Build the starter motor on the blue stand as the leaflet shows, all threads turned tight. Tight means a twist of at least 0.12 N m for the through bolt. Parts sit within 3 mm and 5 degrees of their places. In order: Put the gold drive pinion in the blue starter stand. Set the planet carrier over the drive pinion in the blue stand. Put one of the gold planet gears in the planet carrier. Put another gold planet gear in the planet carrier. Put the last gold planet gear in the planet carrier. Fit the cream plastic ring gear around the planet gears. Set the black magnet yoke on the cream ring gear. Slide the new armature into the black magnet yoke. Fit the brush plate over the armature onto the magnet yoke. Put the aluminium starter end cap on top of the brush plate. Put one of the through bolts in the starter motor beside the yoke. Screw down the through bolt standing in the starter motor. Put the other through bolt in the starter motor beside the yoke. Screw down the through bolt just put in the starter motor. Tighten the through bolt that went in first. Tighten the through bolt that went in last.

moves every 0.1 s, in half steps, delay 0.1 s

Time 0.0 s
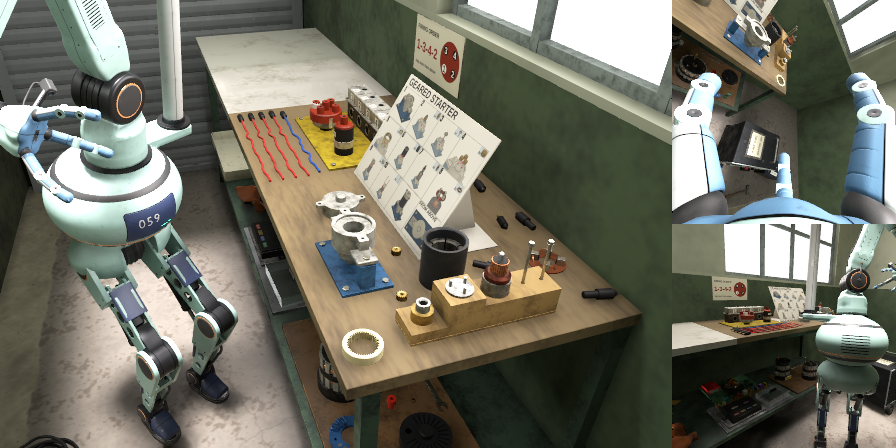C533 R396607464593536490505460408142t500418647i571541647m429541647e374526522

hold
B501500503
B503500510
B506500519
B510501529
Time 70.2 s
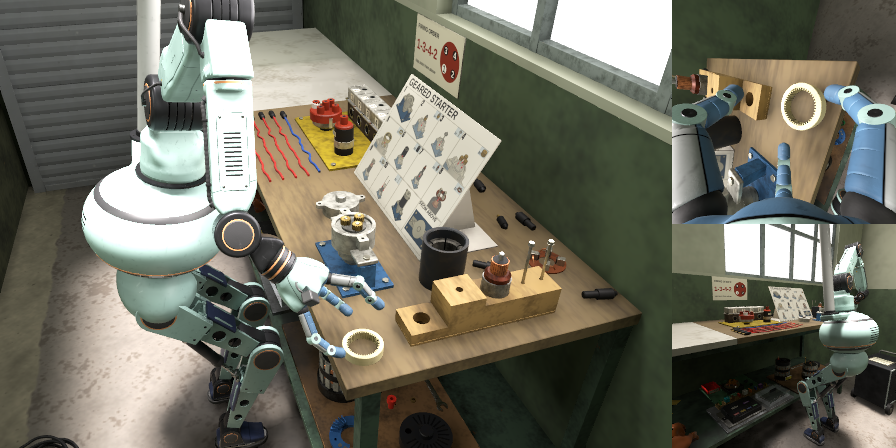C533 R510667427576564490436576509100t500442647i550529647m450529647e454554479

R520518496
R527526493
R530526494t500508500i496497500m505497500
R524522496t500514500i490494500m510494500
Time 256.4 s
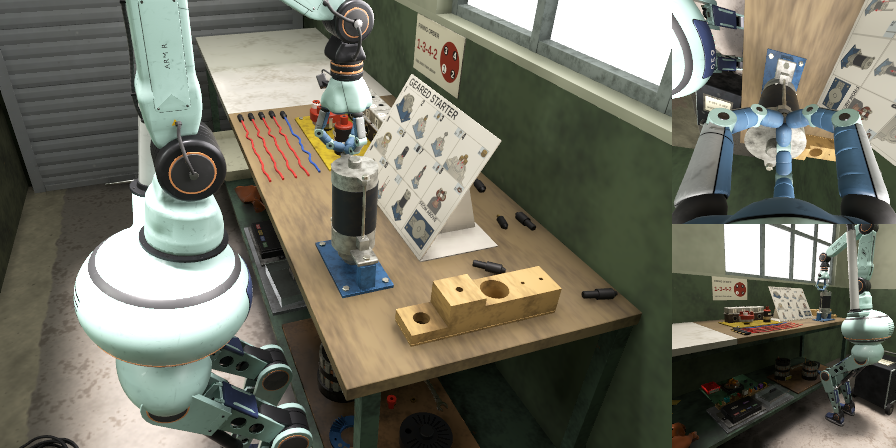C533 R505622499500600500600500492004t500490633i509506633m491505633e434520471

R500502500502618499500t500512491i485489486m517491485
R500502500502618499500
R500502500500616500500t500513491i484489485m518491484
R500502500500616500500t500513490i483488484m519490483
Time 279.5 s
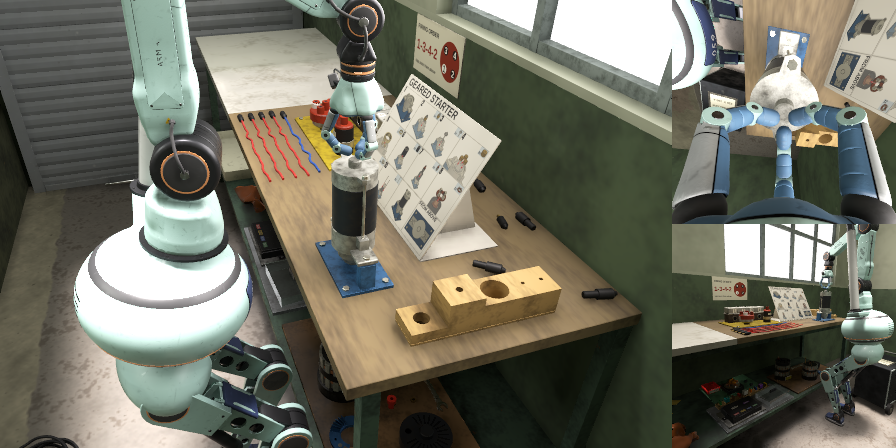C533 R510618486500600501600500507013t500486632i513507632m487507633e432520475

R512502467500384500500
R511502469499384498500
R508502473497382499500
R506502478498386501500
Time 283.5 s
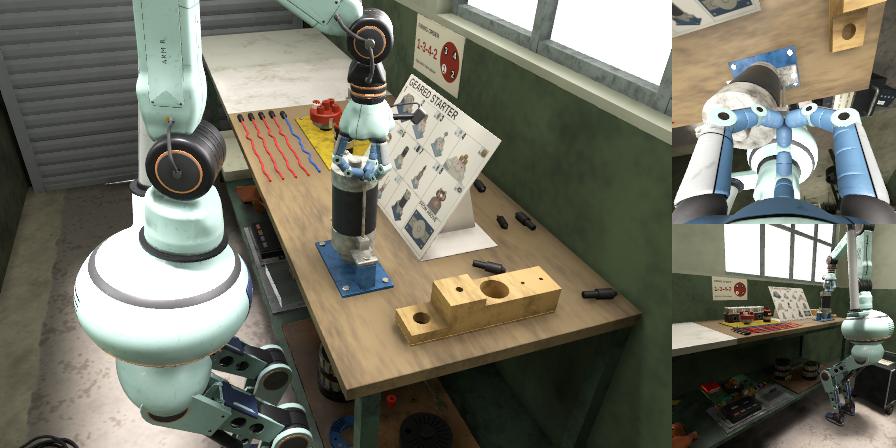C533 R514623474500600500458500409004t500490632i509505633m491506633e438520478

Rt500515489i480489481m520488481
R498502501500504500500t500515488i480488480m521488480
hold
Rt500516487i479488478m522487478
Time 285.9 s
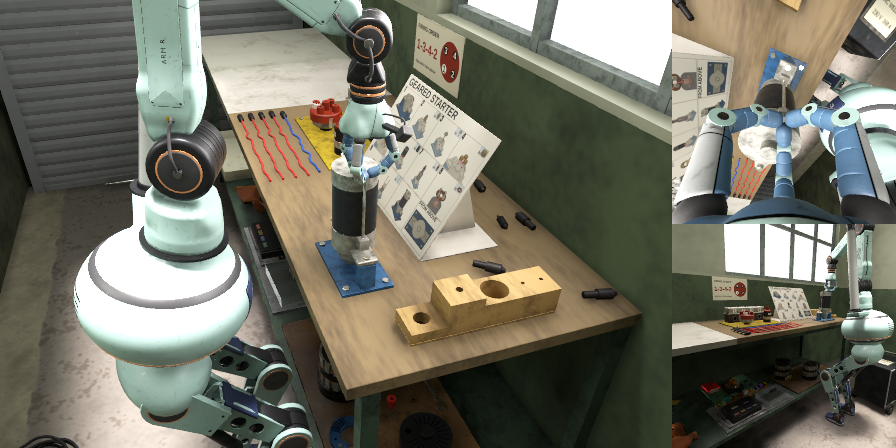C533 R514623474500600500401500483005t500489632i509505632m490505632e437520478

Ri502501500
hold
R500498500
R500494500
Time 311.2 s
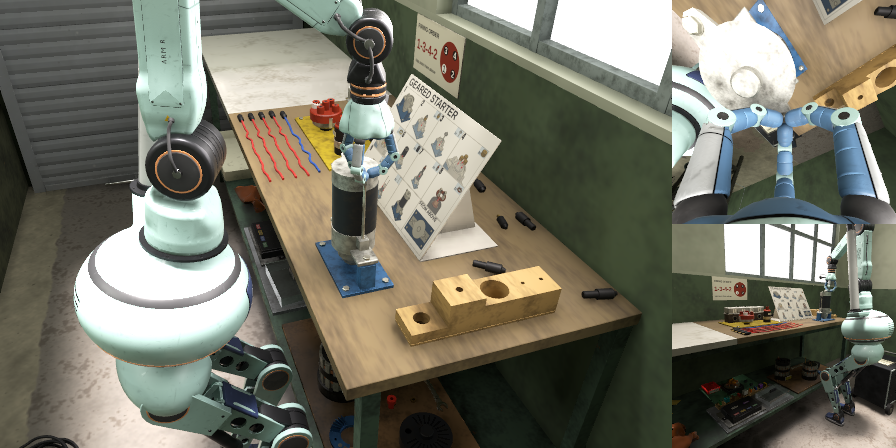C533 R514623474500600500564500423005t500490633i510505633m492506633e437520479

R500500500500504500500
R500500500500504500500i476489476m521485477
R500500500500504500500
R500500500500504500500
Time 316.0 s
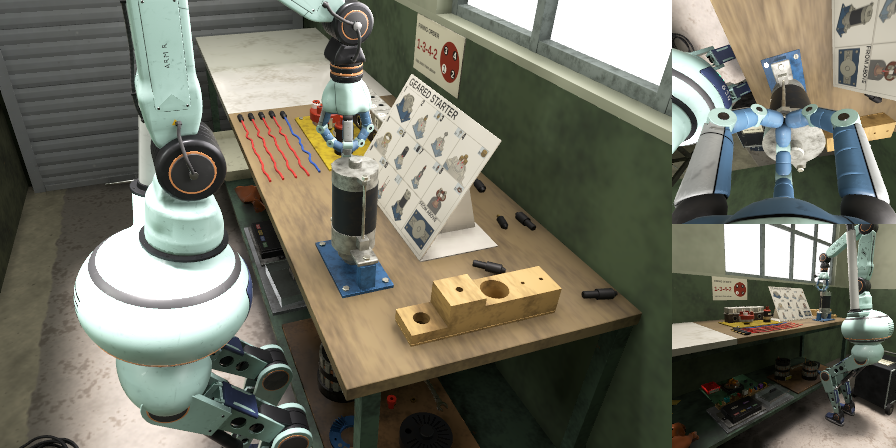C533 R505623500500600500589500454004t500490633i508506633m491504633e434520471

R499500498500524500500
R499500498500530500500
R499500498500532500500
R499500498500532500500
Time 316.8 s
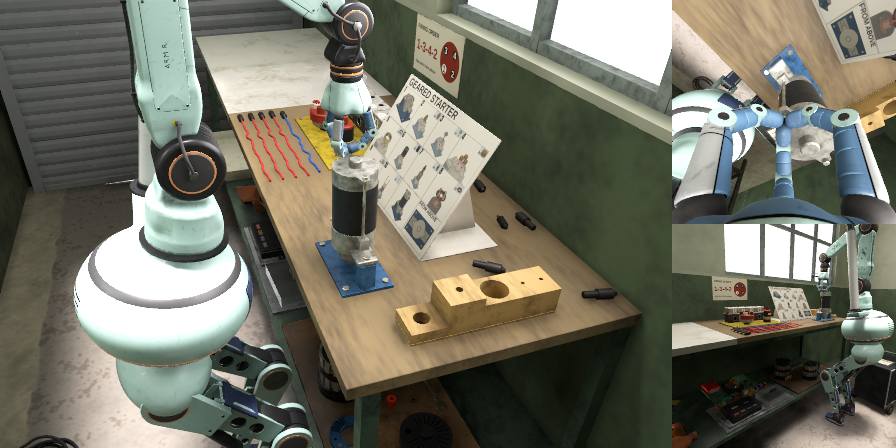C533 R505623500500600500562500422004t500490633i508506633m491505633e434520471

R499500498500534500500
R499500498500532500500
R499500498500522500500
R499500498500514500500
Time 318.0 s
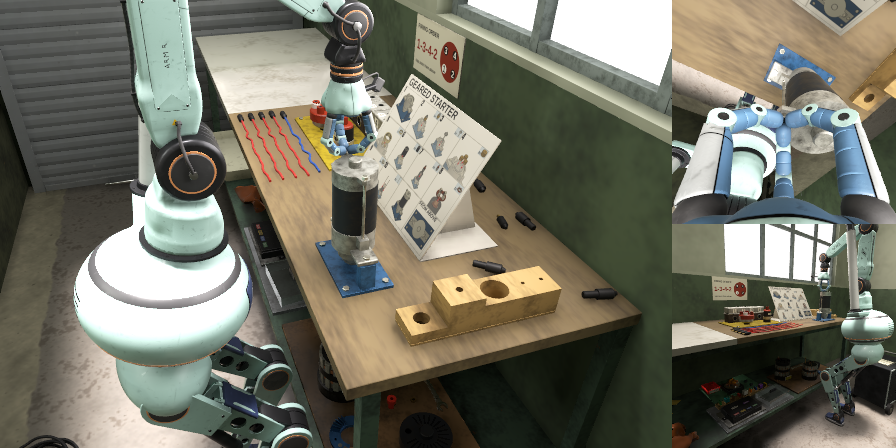C533 R505623500500600500525500403004t500490633i509506633m491504633e434520471

R500500500500516500500
R500500500500512500500
R499500498500510500500
R499500498500508500500
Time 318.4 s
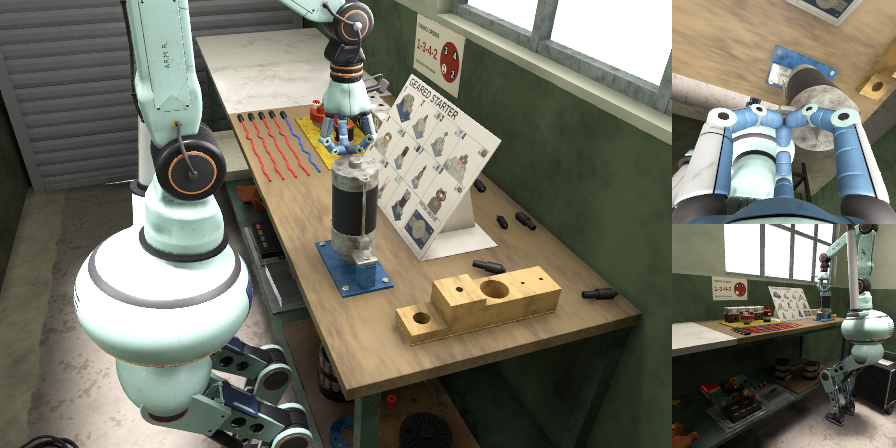C533 R505623500500600500514500401004t500490633i509506633m491505633e434520471

R499500498500508500500
R500500500500508500500
R500500500500508500500i479484477m524490475
R499500498500508500500
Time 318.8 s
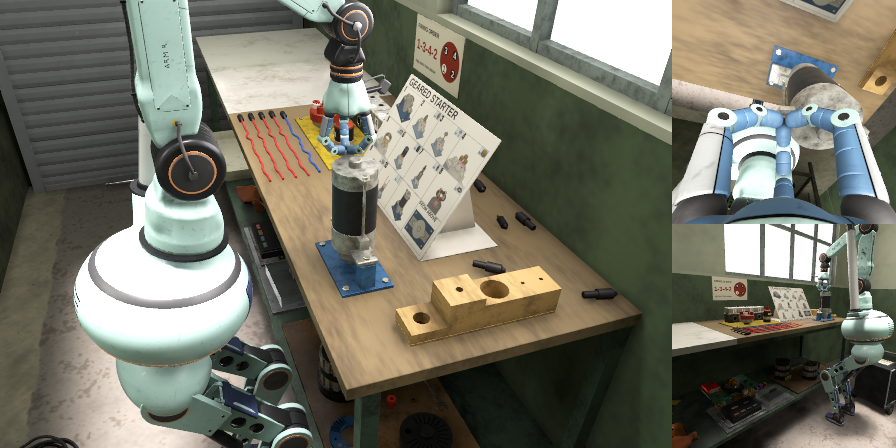C533 R505623500500600500508500400004t500490633i509506633m491505633e434520471

R499500498500508500500
R500500500498508501500
R500500500500508500500
R499500498500510500500
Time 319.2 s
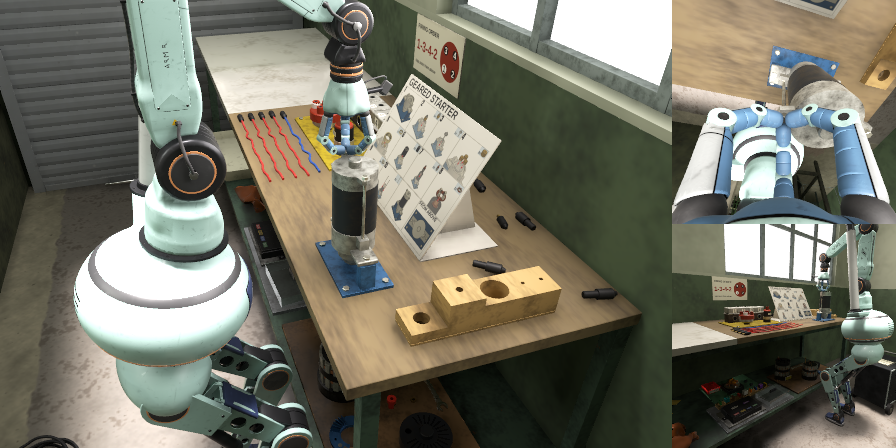C533 R505623500500600500501500400004t500490633i509506633m491505633e434520471

R499500498500514500500
R500502500500520500500
R500500500500524500500
R499500498500522500500
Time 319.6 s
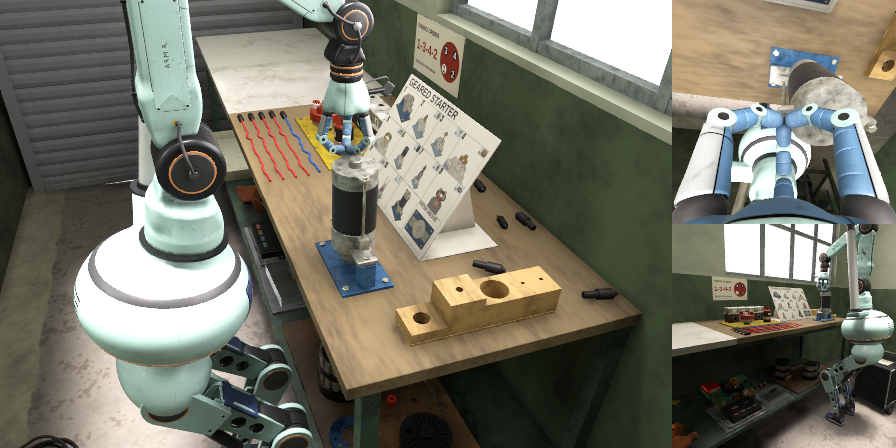C533 R505623500500600500491500400004t500490633i509506633m491505633e434520471

R500502500500516500500
R500502500500510500500
R501500497500508500500
R499500498500508500500
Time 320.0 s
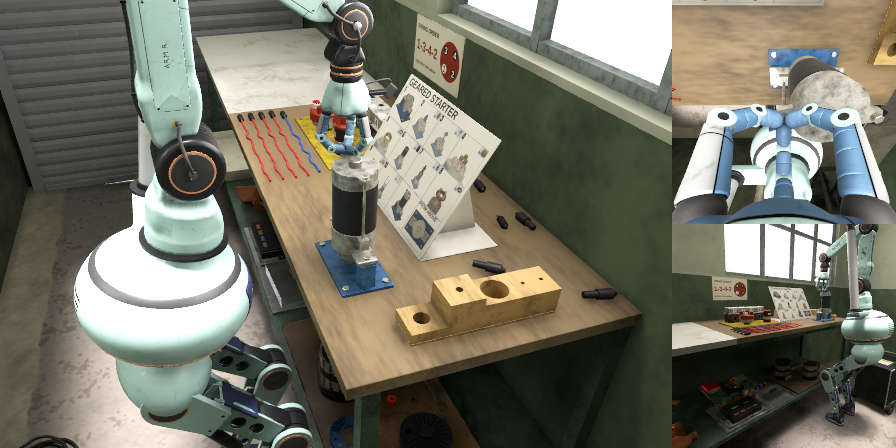C533 R505623500500600500479500402004t500490633i509506633m491505633e434520471

R500502500500508500500t500517486m525491474
R500502500501508502500
R500500500500508500500
R499500498500508500500
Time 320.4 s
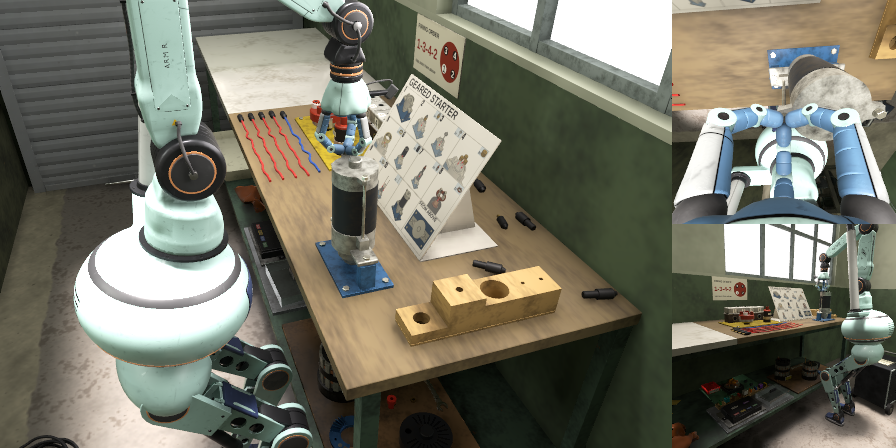C533 R505623500500600500473500404004t500490633i509506633m491505633e434520472

R499502498500508500500
R500502500500508500500
R500502500500508500500
R500502500500510500500
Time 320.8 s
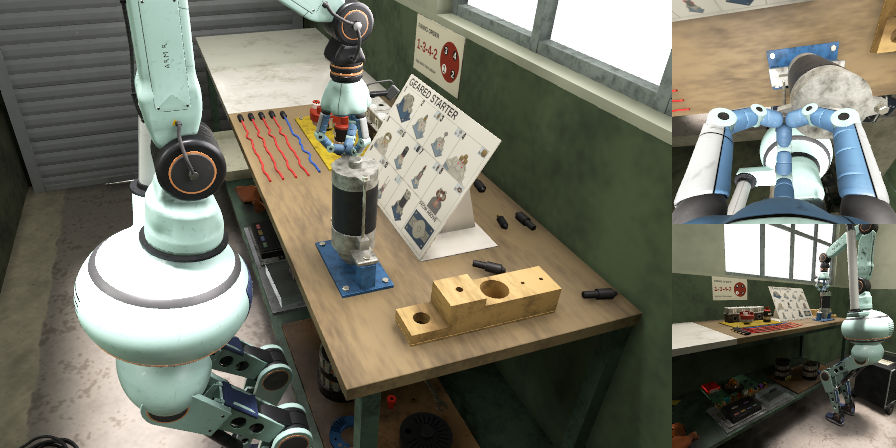C533 R505623500500600500469500405004t500490633i509506633m491505633e434520471

R500502500500516500500
R501502497500520500500
R501502497500522500500
R502502499500522500500
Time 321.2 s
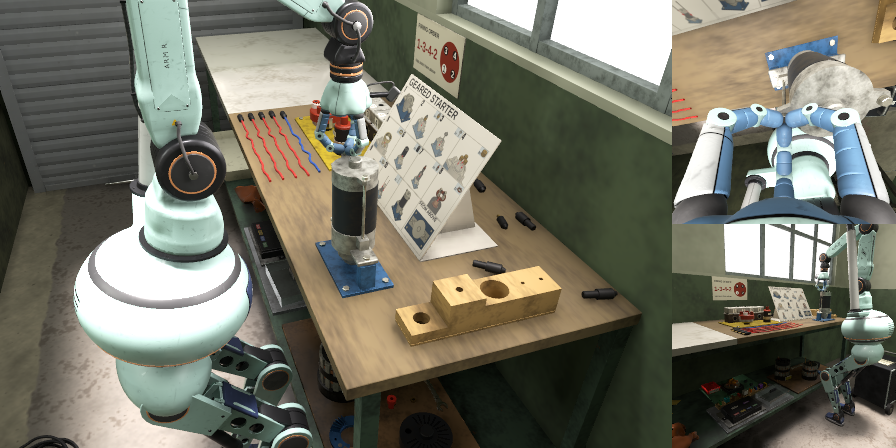C533 R505623500500600500458500409004t500490633i509505633m491505633e434520471

R502502499501518502500
R501502497501512502500
R501502497500508500500
R501502497500508500500
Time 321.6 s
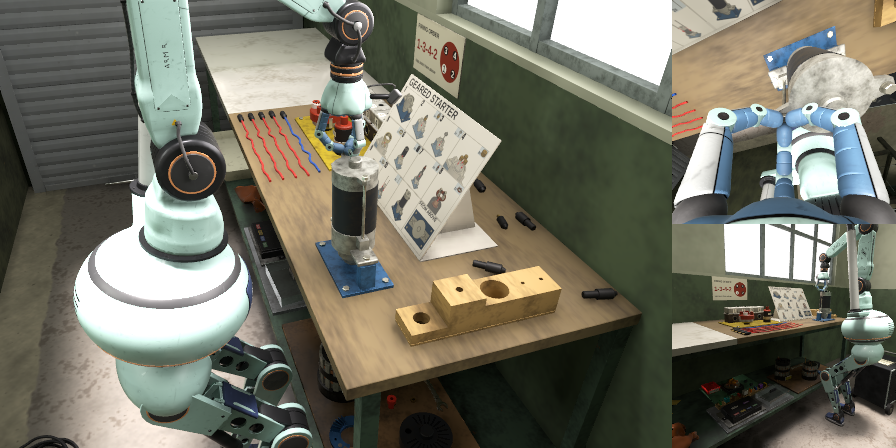C533 R505623500500600500447500415005t500490633i509505633m491505633e434520472

R501502497500508500500
R502502499500510500500
R501502497500516500500
R501502497500520500500
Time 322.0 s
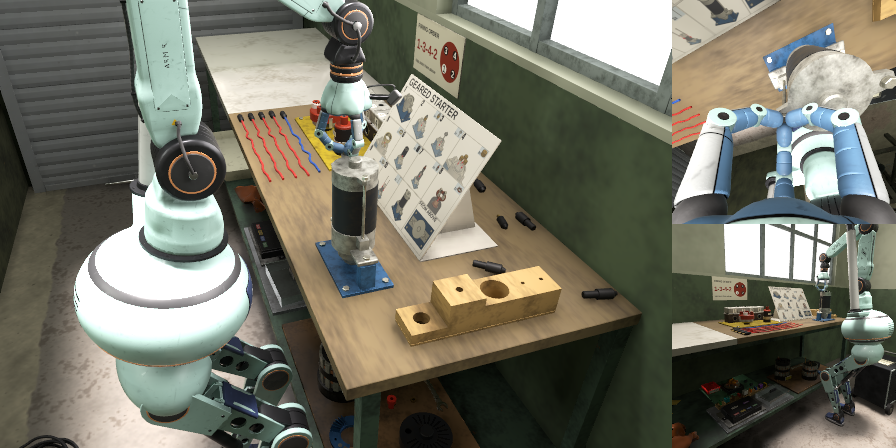C533 R505623500500600500442500419005t500490633i509505633m491506633e434520471

R501502497500522500500
R501502497500522500500
R501502497500518500500
R501502497501512502500
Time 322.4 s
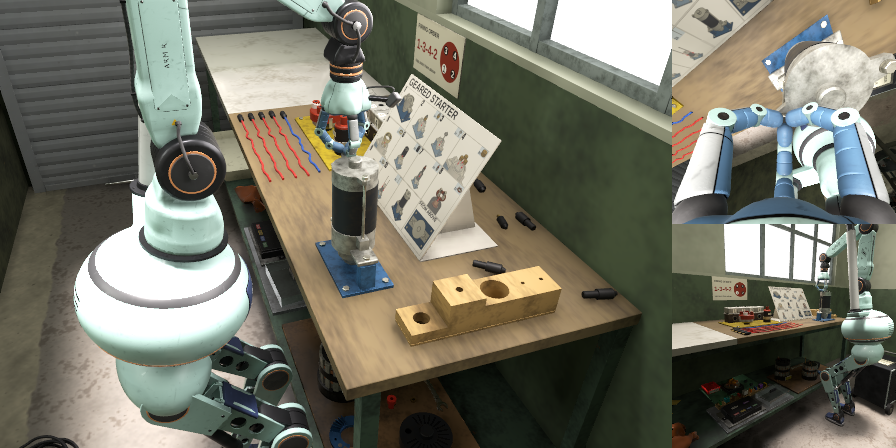C533 R505623500501600500430500428005t500490633i510505633m492506633e434520471

R501502497501508502500
R501502497500508500500
R501502497500508500500
R501502497500510500500
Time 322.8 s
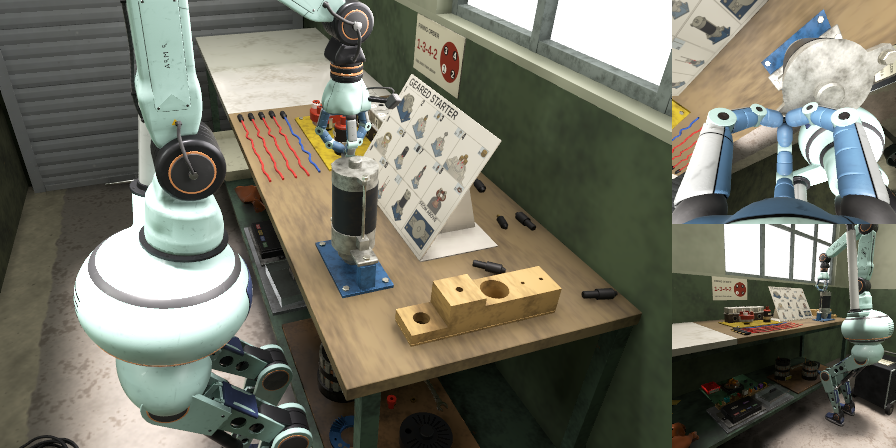C533 R505623500500600500426500433005t500490633i510505633m492506633e434520471

R501502497500516500500
R501502497500518500500m523489474
R501502497500514500500
hold
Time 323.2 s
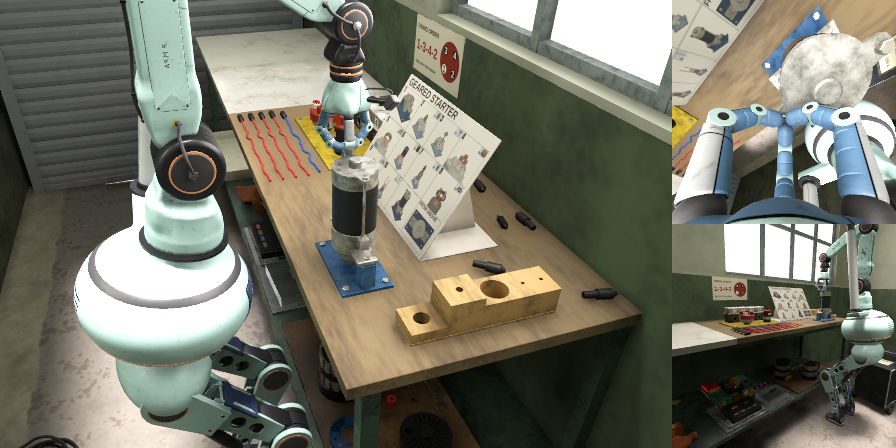C533 R505623500500600500419500441005t500490633i510505633m492506633e434520471

hold
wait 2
R500500500
hold
Rt500517486i476486476m523487474
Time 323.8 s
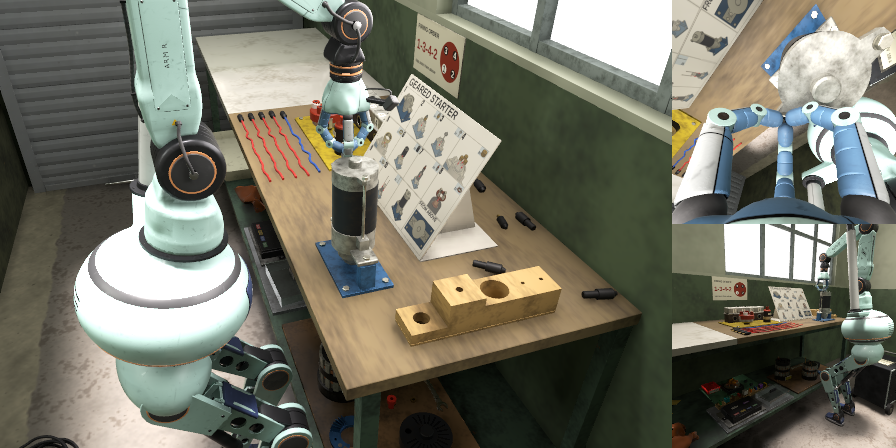C533 R505623500501600500418500443005t500490633i510505633m492506633e434520471

hold
Rt500515489i479488480m520489479
R501500497t500507496i490494493m510495492
Rt500499500i501500500m499500500
Rt500497500i502501500m498502500
Rt500495500i504503500m496503500
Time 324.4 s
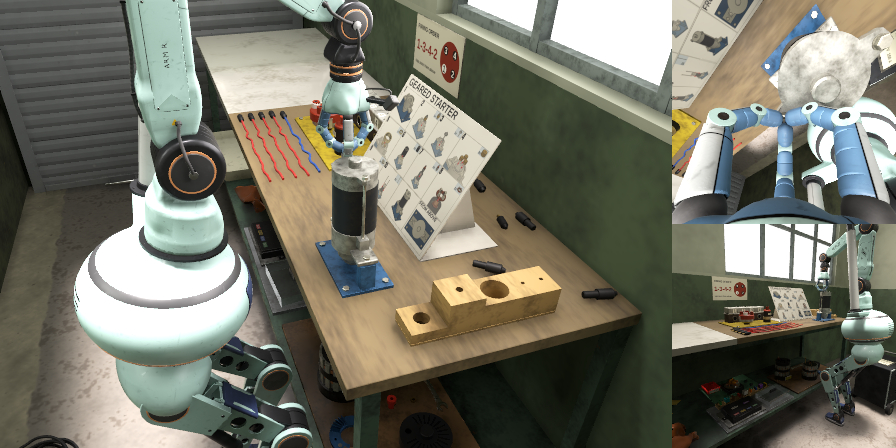C533 R505623500500600500418500443006t500489633i510505633m492506633e434520471

Ri504502500
Ri502502500m497501500
Rt500500499m498499500
hold
R500496500i499500500
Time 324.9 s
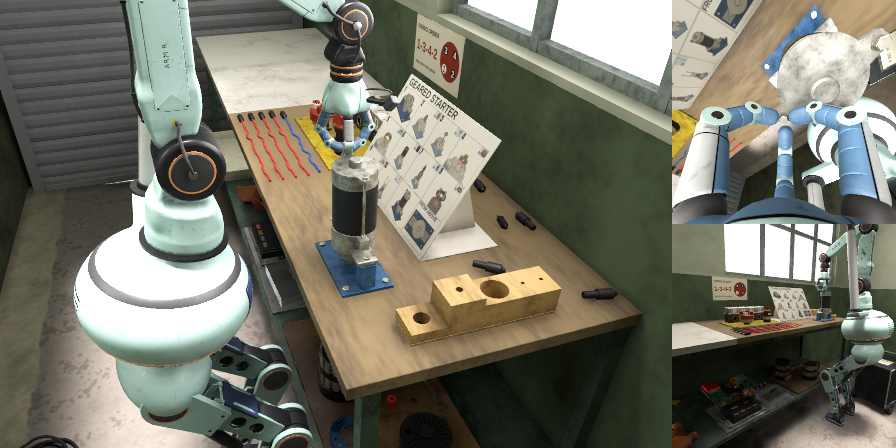C533 R505623499500600500418500443014t500485633i514507633m488509633e434520471

R500492500500496500500
R500494500500466500500
R500498500500428500500
R500500500500410500500
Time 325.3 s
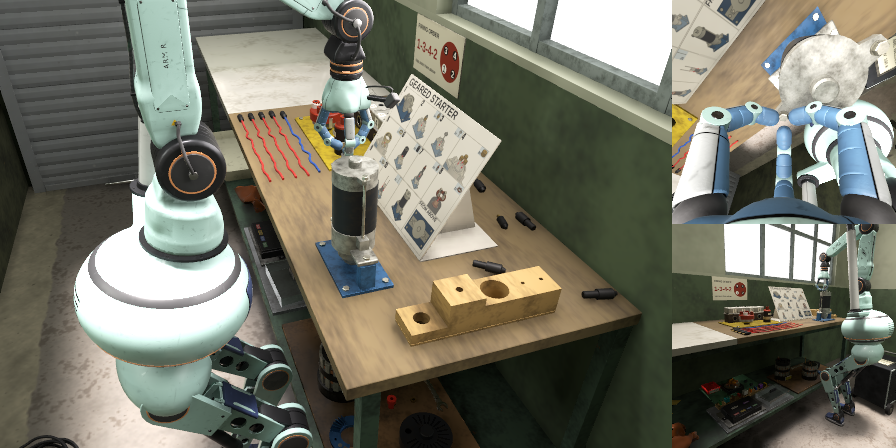C533 R505622499500600500420500439014t500485633i513507633m487508633e433520471

R500500500498404501500
R500500500498404501500
R502500499500402500500
R502500499500402500500
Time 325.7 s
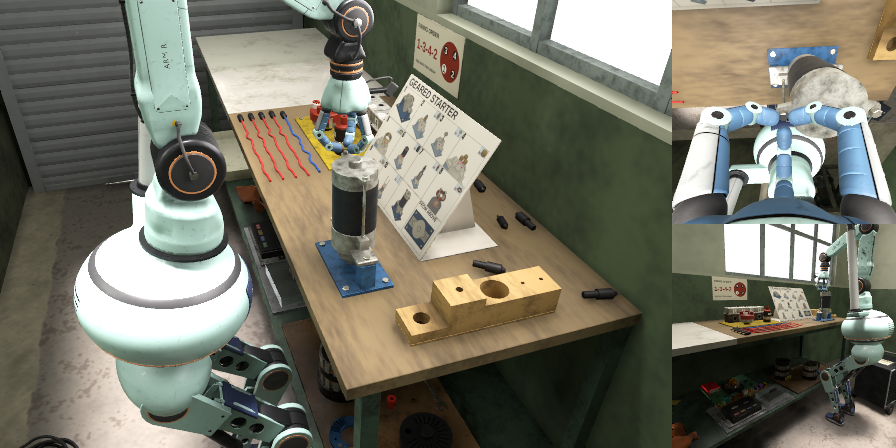C533 R505622499500600500485500401013t500485633i513507633m487508633e433520471

R500500500500402500500
R500500500500404500500
R500500500500402500500
R500504500500402500500
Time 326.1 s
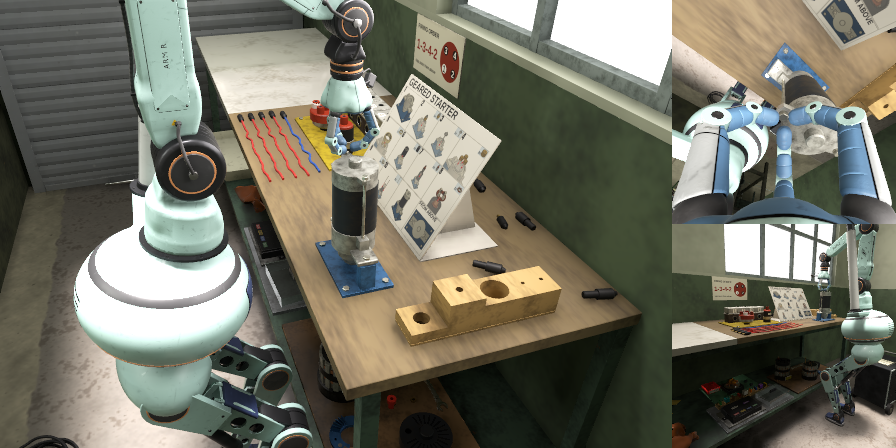C533 R505622499500600500555500417013t500485633i513507633m487508633e433520471

R500508500498406501500t500504500i496498500m503498500
R500508500498434501500t500505500i495497500m505497500
Rt500505500i495497499
R500502500500496500500t500505500i495497499m505497500
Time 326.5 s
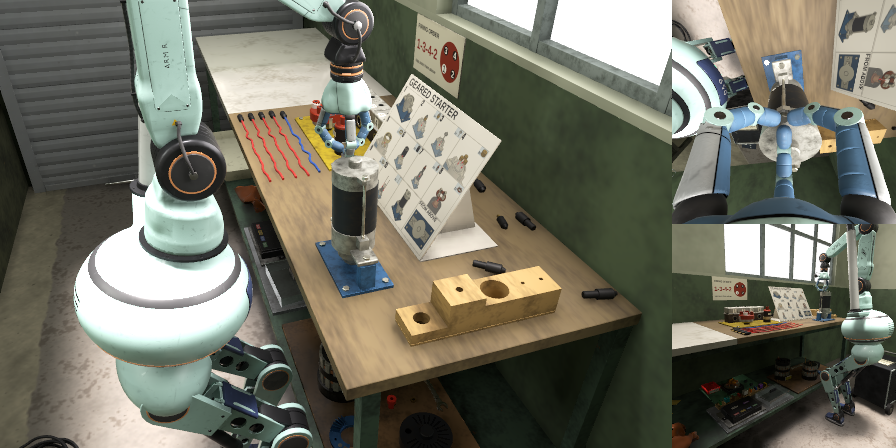C533 R505623499500600500594500467008t500488633i510506633m489506633e434520472

Rt500500499i499500499m505497500
Rt500504497i494497496m505497496
R500504500i494497495
Rm505497495
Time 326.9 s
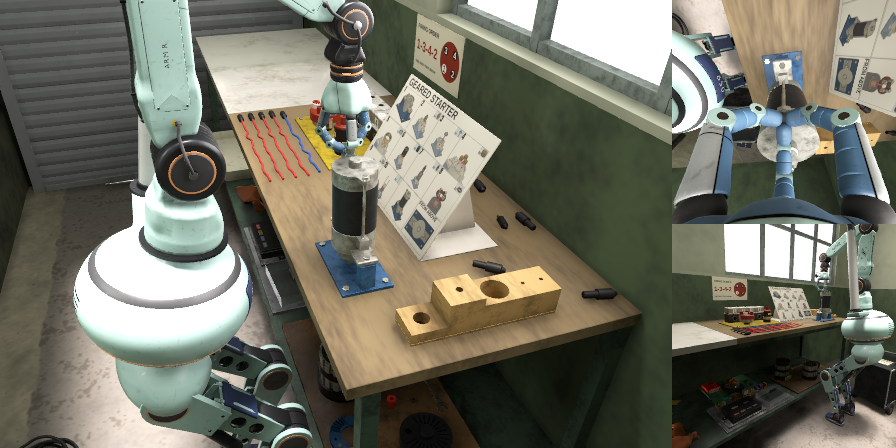C533 R505623499500600500595500469005t500489633i510505634m492505634e434520471

Rt500505497i493496495m506497495
Ri492496495m507496495
Rt500506496i492495494m508495494
R500502500
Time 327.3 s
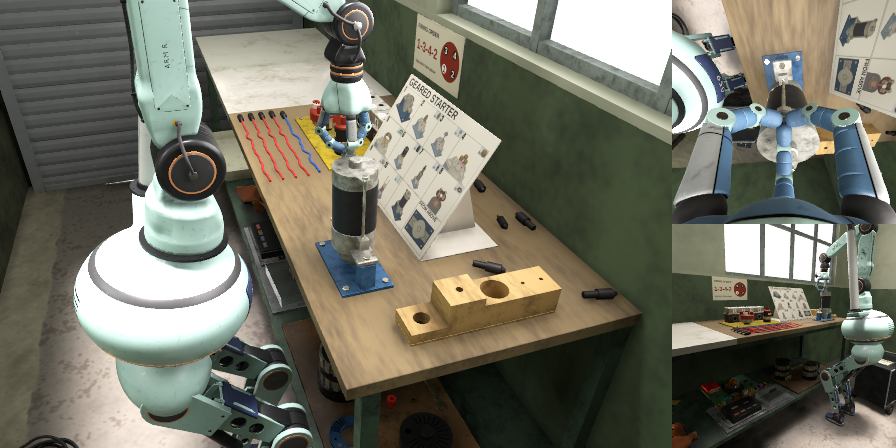C533 R505623499500600500595500469005t500489633i509505633m491505633e434520471

Rt500507495i490494493m509495492
hold
Rt500508495i489494492m511494491
R500500500
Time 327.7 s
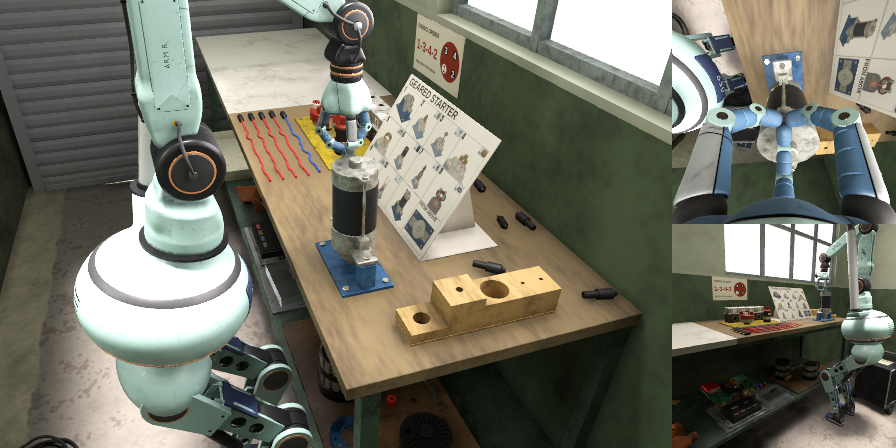C533 R505623499500600500595500469005t500489633i509505633m491505633e434520472

Rt500509494i488493491m512493490
Ri487492490m513493489
Rt500510493i486492489m513492488
hold
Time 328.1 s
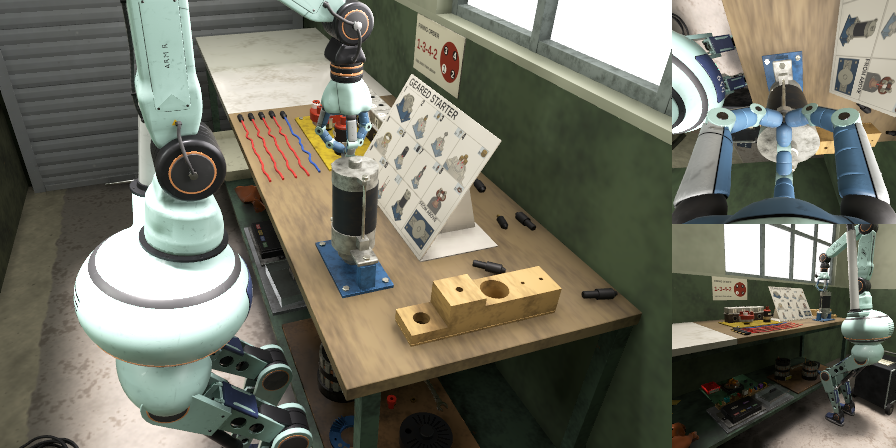C533 R505623499500600500595500469005t500489633i509505633m492505633e434520472

R500500500500504500500t500511492i485491488m515491487
R500500500500512500500
R500500500500518500500t500512491i484491486m516491485
R500502500500520500500
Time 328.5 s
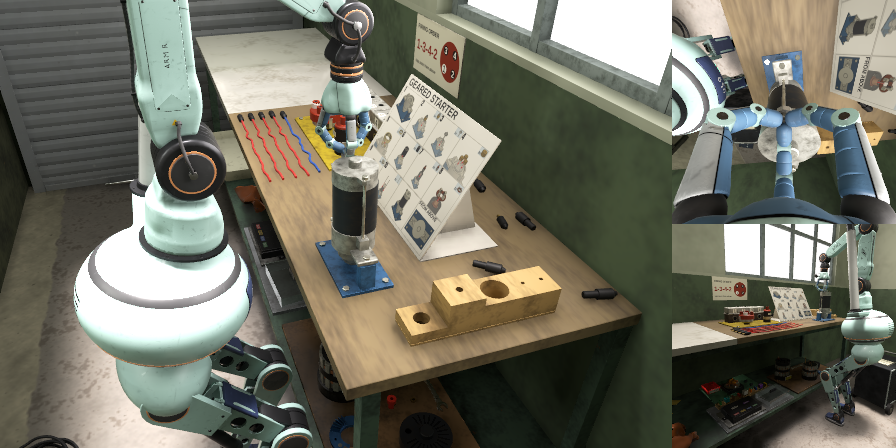C533 R505623499500600500594500465005t500489633i510505633m492505633e434520471

R500502500500520500500t500513490i482490485m517490484
R500502500500518500500
R501502502500518500500t500514489i481490483m518489482
R501502502500520500500
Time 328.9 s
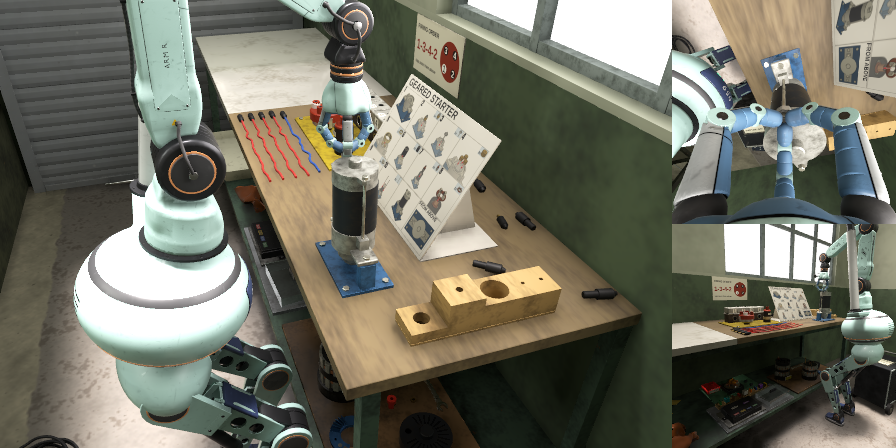C533 R505623499500600500588500452005t500489633i510505633m492506633e434520471

R500502500500520500500t500515488i479489482m519487481
R501502502500518500500
R501502502500516500500t500516487i478489480m519486479
R501502502500514500500
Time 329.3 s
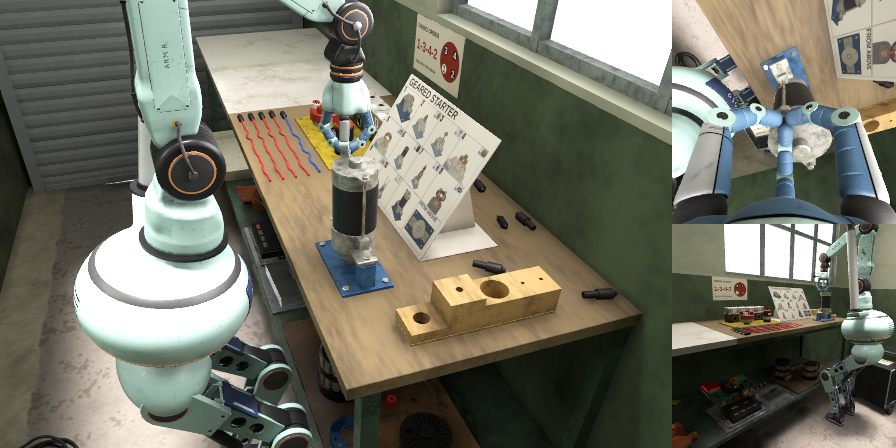C533 R505623499500600500581500441005t500489633i510504633m492506633e434520471

R501502502500512500500t500517487i476489479m520485478
R501502502500512500500t500517486i476489478m521485477
R501502502500512500500t500518486m521484476
R501502502500512500500t500518485i475489476m521484475
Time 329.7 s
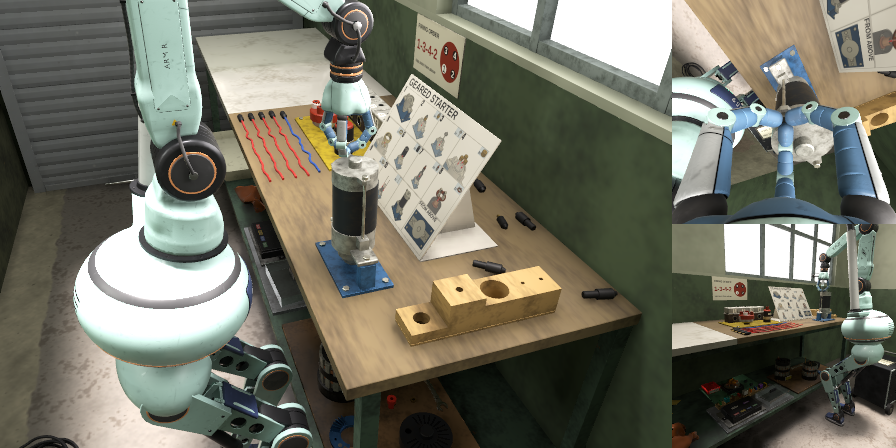C533 R505623499500600500575500434006t500489633i511504633m492507633e434520471

R501502502500510500500
R500502500500510500500
R500502500500512500500
R501502502500512500500i474490476m521482474
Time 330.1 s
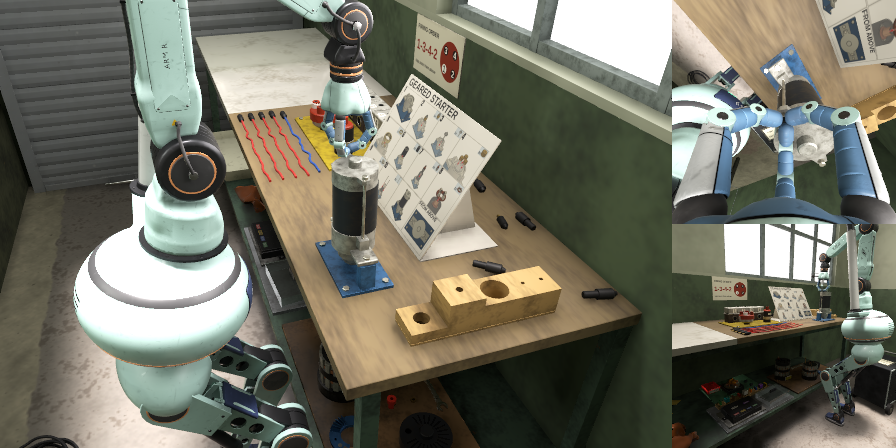C533 R505623499500600500569500428006t500489633i511504633m493507633e434520471

R503502501500510500500
R502502499500510500500
R501502502500512500500
R501502502500512500500
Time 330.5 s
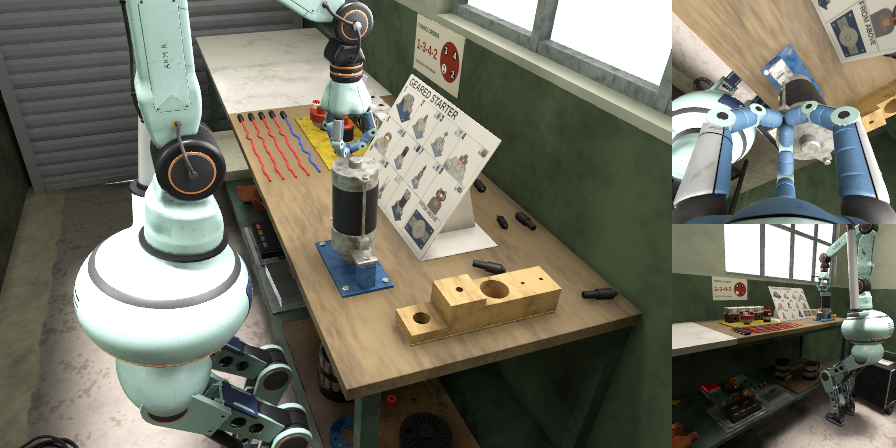C533 R505623499500600500563500422006t500489633i511503633m493507633e434520471

R502502499500510500500
R502502499500508500500i473492476m520481474
R501502502500506500500
R500502500500506500500
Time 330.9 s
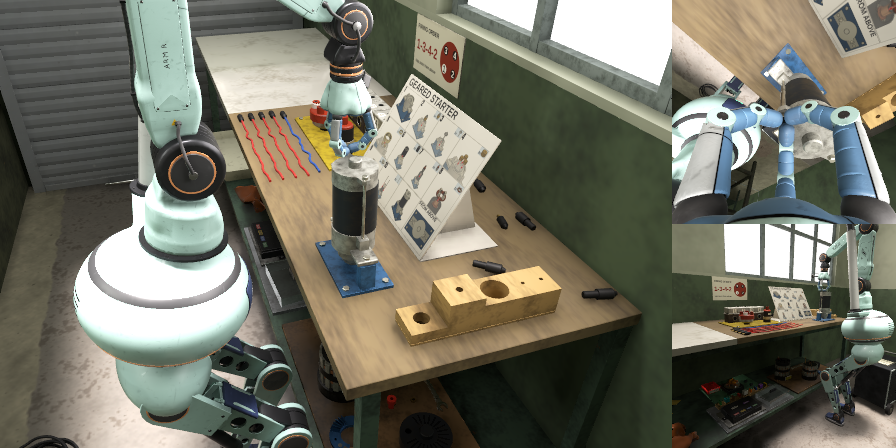C533 R505623499500600500557500418006t500489633i511503633m493508633e434520471

R500502500500508500500
R500502500500508500500m520480474
R500502500500508500500
R500502500500506500500i472493477m519479474
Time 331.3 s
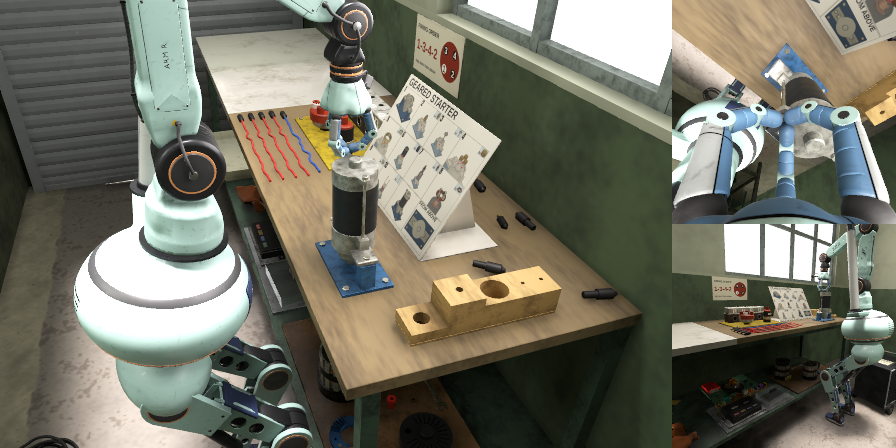C533 R505623499500600500553500415006t500489633i511503633m493508633e434520471

R500502500500506500500
R500502500498508501500
R500502500498508501500
R500502500501506502500t501518485i472494477
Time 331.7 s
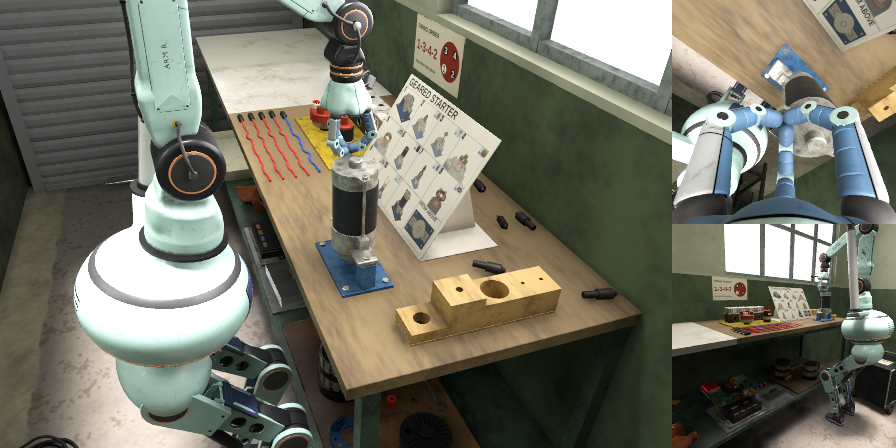C533 R505623499500600500548500412005t500489633i510503633m492507633e434520471

R500502500501506502500
R500502500500506500500
R500502500500506500500
R500502500500508500500
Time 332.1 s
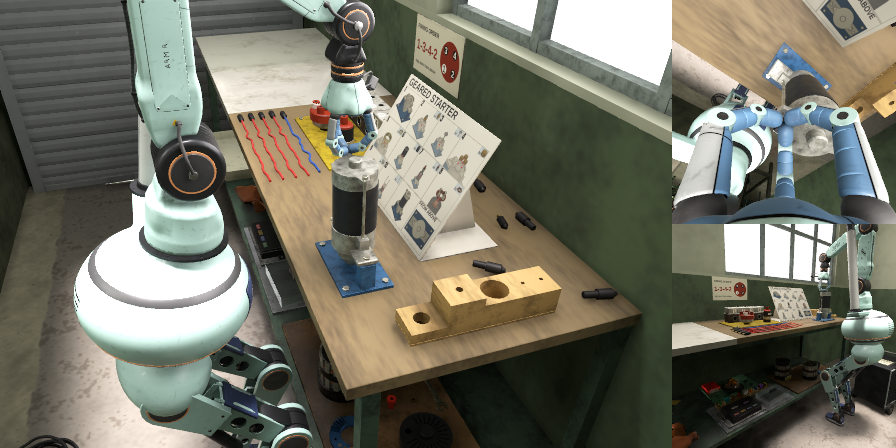C533 R505623499500600500544500410005t500489633i510504633m492506633e434520472

hold
hold
hold
R500502500500500500500
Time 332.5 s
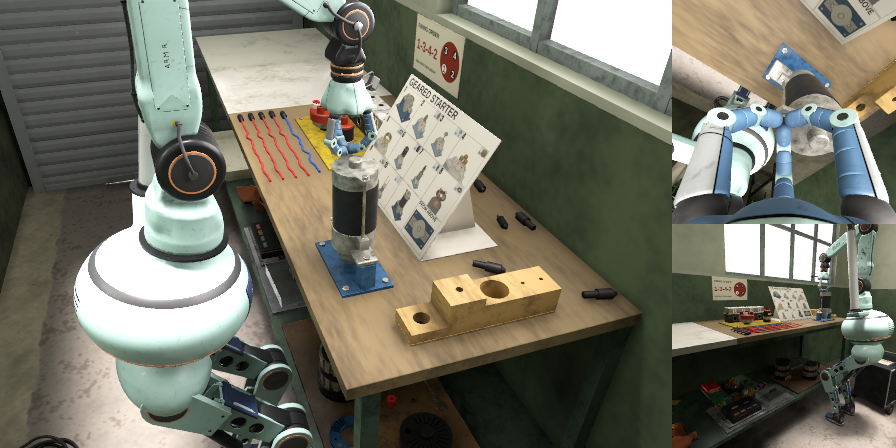C533 R505623499500600500540500408004t500489633i508505633m491505633e434520472

hold
R500502500500502500500
R500502500500506500500
R500502500500508500500
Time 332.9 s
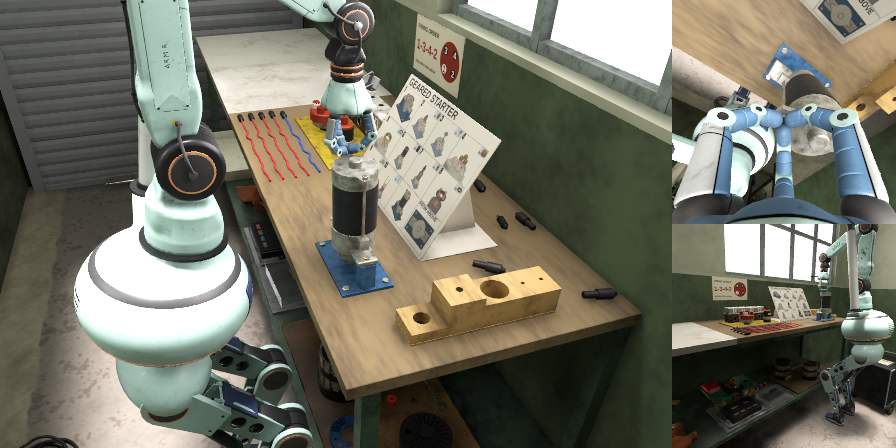C533 R505623499500600500540500408004t500489633i508505633m491505633e434520472

R500502500500508500500
R500502500500510500500
R500502500500510500500
R500502500500508500500
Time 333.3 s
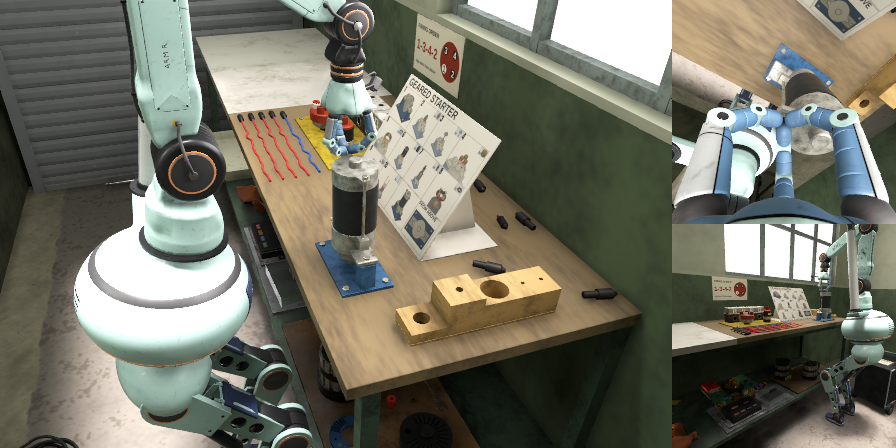C533 R505623499500600500534500406004t500489633i508505633m491505633e434520472

R500502500500508500500
R500502500500508500500
R500502500500506500500
R500502500500504500500
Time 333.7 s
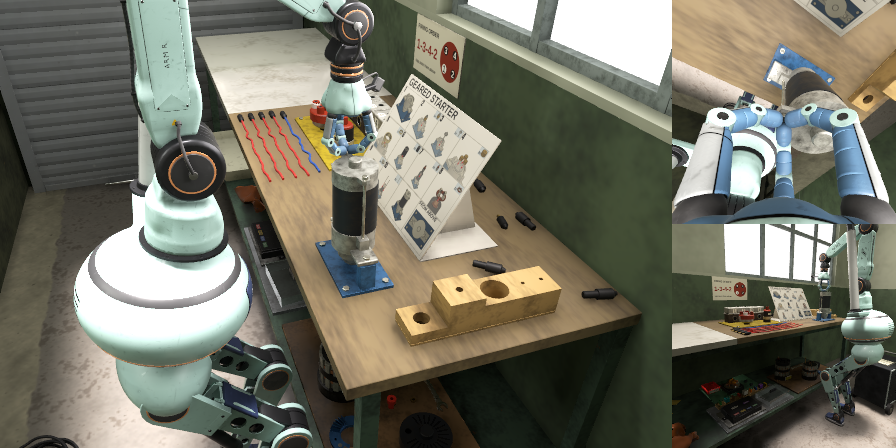C533 R505623499500600500529500404004t500489633i508505633m491505633e434520472

R500502500500504500500
R500502500500504500500
R500502500500504500500
R500502500500506500500
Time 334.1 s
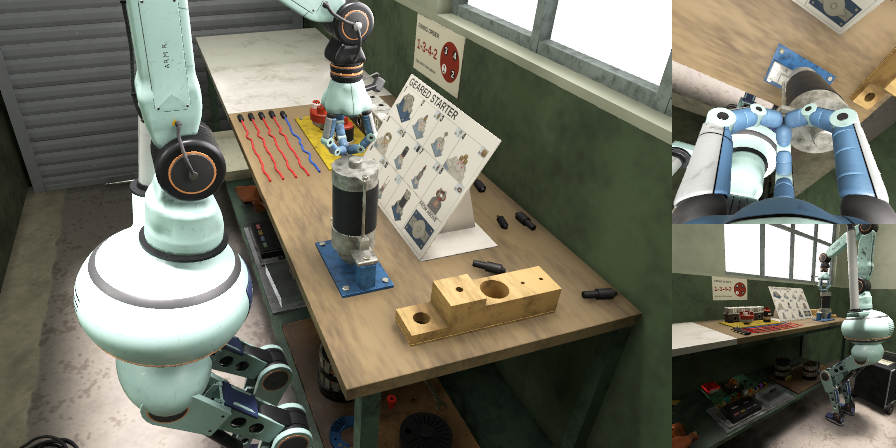C533 R505623499500600500526500403004t500489633i508505633m491505633e434520472

R500502500500508500500
R501502502500508500500
R501502502500508500500
R500502500500508500500i475492478
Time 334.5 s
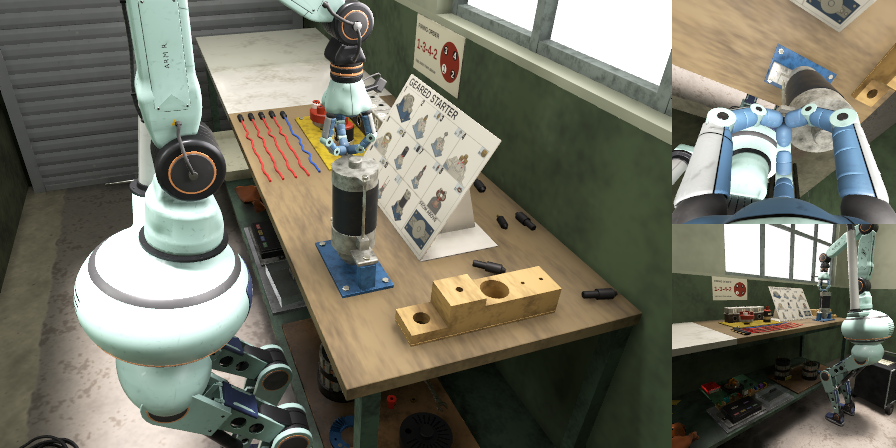C533 R505623499500600500522500402004t500490633i508505633m491505633e434520472

hold
hold
hold
hold
